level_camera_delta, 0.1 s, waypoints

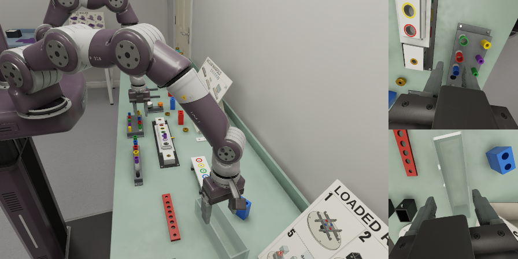R 89 522 421, 0 100 0, 91 0 42, 72. L -237 552 1014, 0 100 -1, -97 0 -24, 38. Base. Camera 1436, 2 53 85, 100 -4 0

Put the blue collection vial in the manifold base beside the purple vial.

R500501500500500499500 L485507516501500501500 B500500500
